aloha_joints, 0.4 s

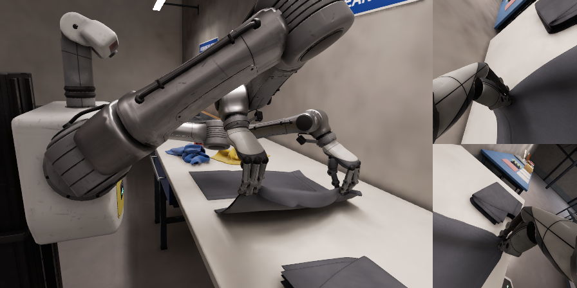R joints 122 51 -105 118 -70 100 -13, 429 -165 969, 0 0 -100, 4 -100 0, 0, tips 16 38 135, 26 53 135, 2 52 136, -11 51 131. L joints 79 15 -46 63 70 -68 -15, 786 -99 900, 12 2 -99, -37 93 -3, 0, tips 17 -40 135, 24 -56 136, 7 -55 137, -11 -52 132. Torso joints 574. Base. Camera 145 -688 1227, 33 91 -24, 94 -33 3
[1.381, 0.264, -0.809, 1.093, 1.220, -1.191, -0.266, 0.00, 0.017, -0.040, 0.135, 0.024, -0.056, 0.136, 0.007, -0.055, 0.137, -0.011, -0.052, 0.132, 2.131, 0.889, -1.833, 2.065, -1.222, 1.751, -0.226, 0.00, 0.016, 0.038, 0.135, 0.026, 0.053, 0.135, 0.002, 0.052, 0.136, -0.011, 0.051, 0.131, 0.574, 0.000, 0.000, 0.000]

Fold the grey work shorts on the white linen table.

[1.385, 0.303, -0.765, 1.110, 1.291, -1.219, -0.345, 0.00, 0.019, -0.059, 0.129, 0.023, -0.047, 0.132, 0.006, -0.047, 0.133, -0.011, -0.052, 0.132, 2.235, 0.823, -1.831, 1.978, -1.114, 1.774, -0.270, 0.00, 0.020, 0.070, 0.121, 0.020, 0.036, 0.128, 0.005, 0.042, 0.130, -0.011, 0.052, 0.132, 0.575, 0.000, 0.000, 0.000]
